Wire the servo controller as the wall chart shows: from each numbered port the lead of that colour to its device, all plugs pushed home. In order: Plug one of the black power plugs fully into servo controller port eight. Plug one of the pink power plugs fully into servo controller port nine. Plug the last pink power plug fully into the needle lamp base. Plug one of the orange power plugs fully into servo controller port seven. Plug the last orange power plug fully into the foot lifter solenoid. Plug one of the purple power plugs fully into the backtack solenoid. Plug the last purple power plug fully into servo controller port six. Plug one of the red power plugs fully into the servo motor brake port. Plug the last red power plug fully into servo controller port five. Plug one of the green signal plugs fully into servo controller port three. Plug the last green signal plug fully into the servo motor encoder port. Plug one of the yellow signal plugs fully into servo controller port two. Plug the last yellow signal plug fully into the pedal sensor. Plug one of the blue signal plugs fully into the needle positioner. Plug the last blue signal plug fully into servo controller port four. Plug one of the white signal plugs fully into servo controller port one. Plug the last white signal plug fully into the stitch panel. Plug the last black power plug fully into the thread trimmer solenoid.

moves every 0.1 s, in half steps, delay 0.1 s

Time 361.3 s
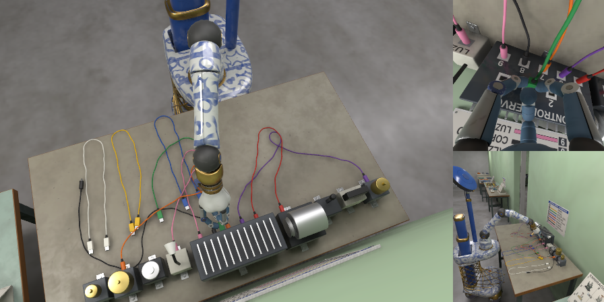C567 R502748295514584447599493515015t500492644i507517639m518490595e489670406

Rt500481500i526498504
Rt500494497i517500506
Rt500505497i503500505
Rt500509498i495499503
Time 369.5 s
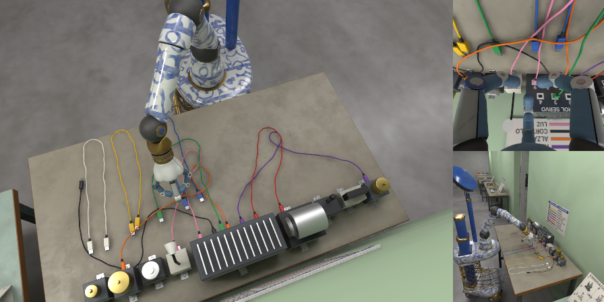C567 R466747316520584449596473493030t500477633i520511632m480511633e475661420

R420566482
R448556482
R477542486
R493522492
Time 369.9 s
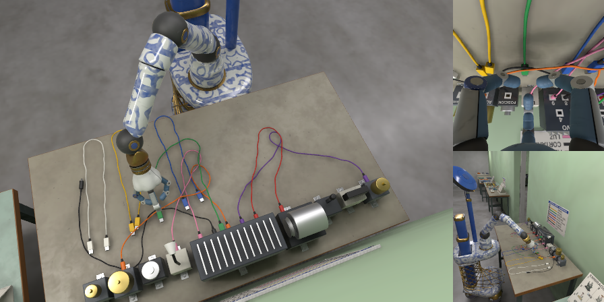C567 R450761313522584450596472495030t500477633i520511632m480511633e465669411

hold
R500498500
hold
Rm510494503
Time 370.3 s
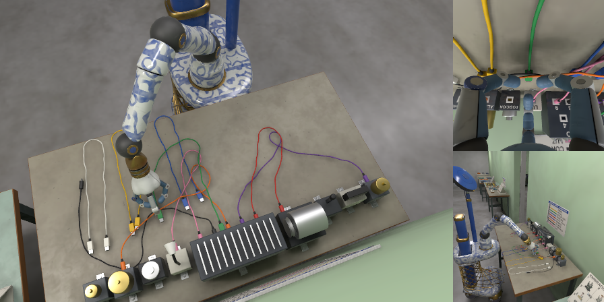C567 R449763312521584449596472495030t500477633i520511632m480511633e464670409

Rm511494503
Rm519489485
Rm519489483
Rm517490482
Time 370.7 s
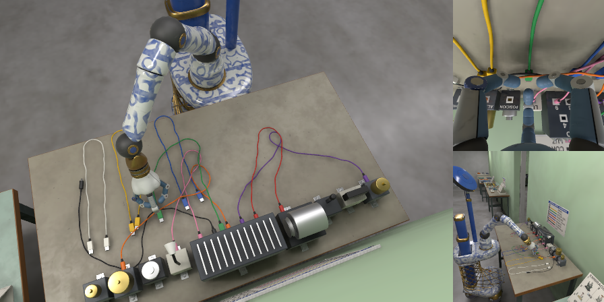C567 R449763312521584449596473495021t500477633i520511632m492504632e464670409

Rm514492480
Rm512493479
Rm510495481
Rm506497489
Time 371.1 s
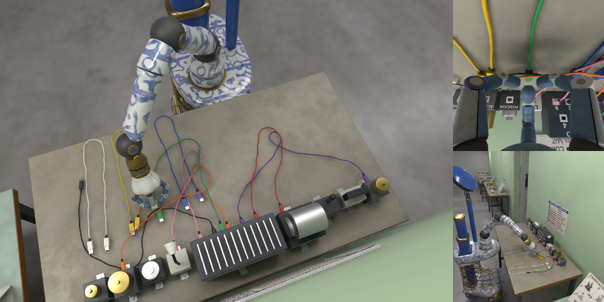C567 R449763312521583449596473495024t500477633i520511632m512493606e464670409

hold
Rm501499498
hold
hold
R500512498500496500500
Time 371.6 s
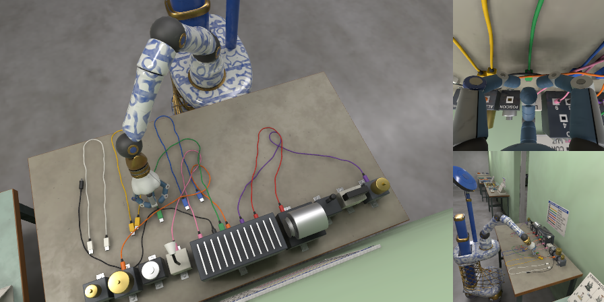C567 R449763312521583449596473495028t500477633i520511632m518490596e464670409

R500524496500494500500
R500528494500496500500
R502526494
R503518492
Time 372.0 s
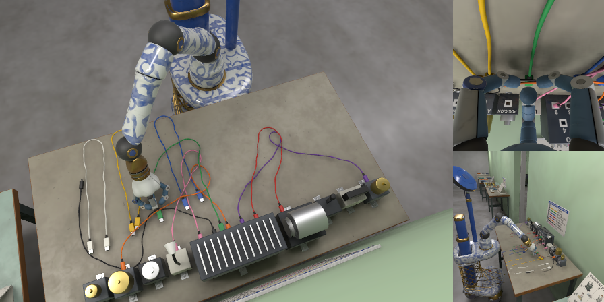C567 R449767311523584450596473498028t500477633i520511632m518490595e462672407

R505512490
R505504490
R505500490
R505494490
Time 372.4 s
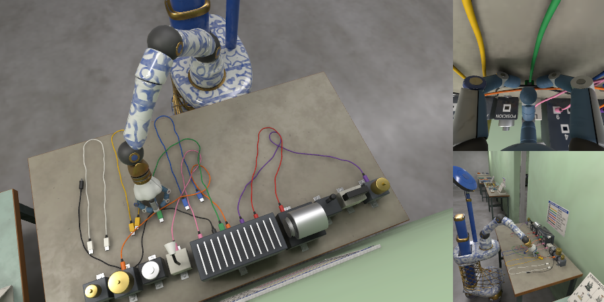C567 R450770309523584450596473498028t500477633i520511632m518490595e462674405

R503492492
R503490492
R503492492
R503494492
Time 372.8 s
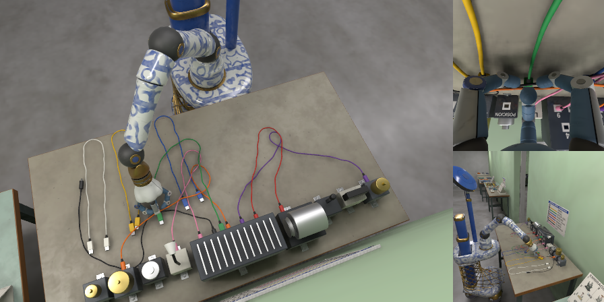C567 R451769307523584450596473498028t500477633i520511632m518490595e463675404

R501496492
R503500492
R504502494
R502502496
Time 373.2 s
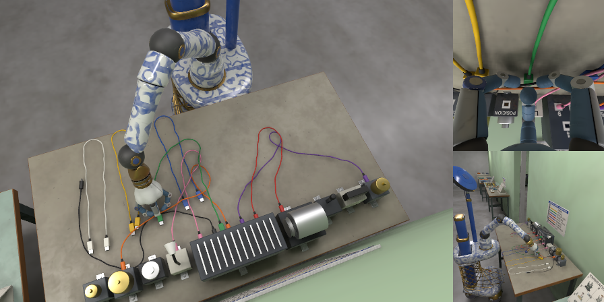C567 R452768305523584450596473498028t500477633i520511632m518490595e463675403

hold
hold
hold
R500498496500504500500
R499498490500508500500
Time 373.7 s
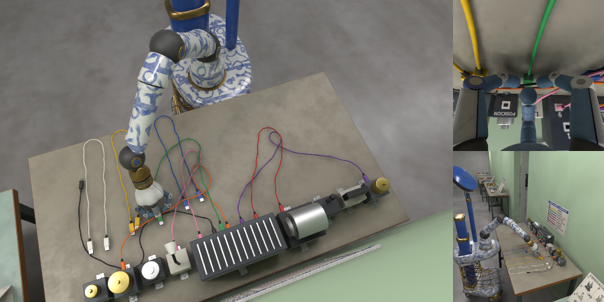C567 R452769305523584450596473498028t500477633i520511632m518490595e463676403

R499502488
R501504492
R502506496
R502506500
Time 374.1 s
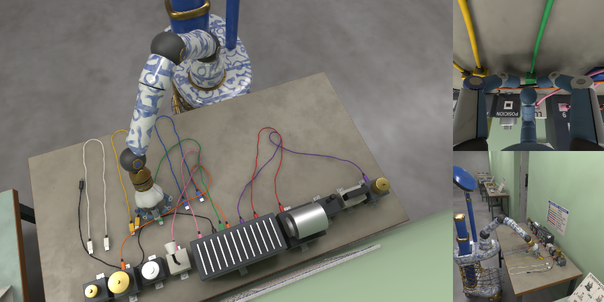C567 R452769303521584449596473494028t500477633i520511632m518490595e464677402

R500506500
hold
R500500500
hold
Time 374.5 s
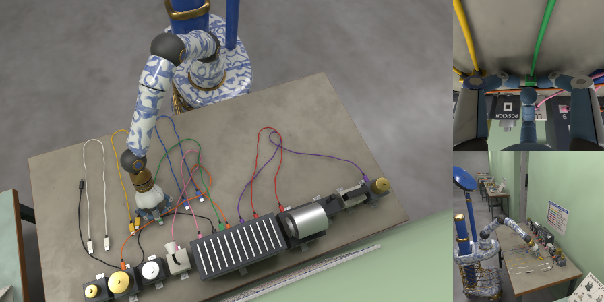C567 R452770303521584449596473494028t500477633i520511632m518490595e464677401

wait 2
Rt500511506i489494503
Rt500513509i488493502
Rt500516507i487493500
Rt500518502i485490495
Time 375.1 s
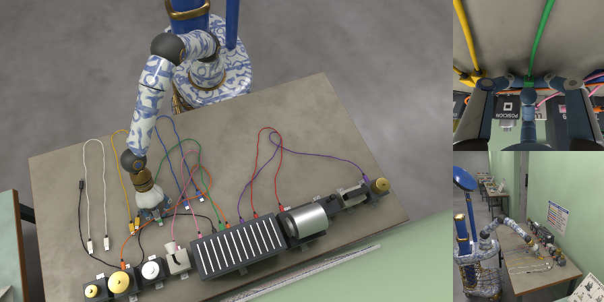C567 R452769303521583449596473494018t500486641i514510637m518490595e464677401

Rt500522497i485486492
Rt500527489
Rt500532479
Rt500524484i485481488
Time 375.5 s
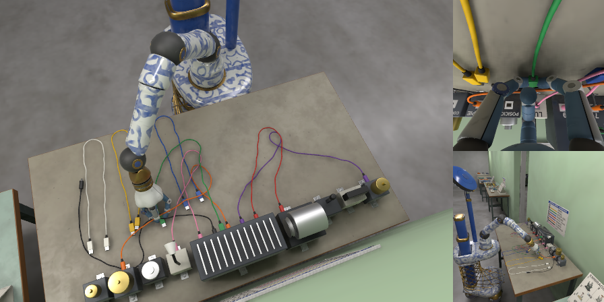C567 R451769303520583449596473494015t500496646i514518642m518490595e464677402

Rt500515490
hold
hold
hold
R499504508
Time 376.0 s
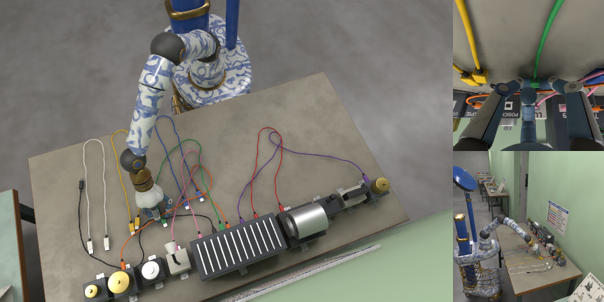C567 R452769303521583449596473494015t500498645i513519641m518490595e464677401

R495502516
R490500529
R483500539
R480498548
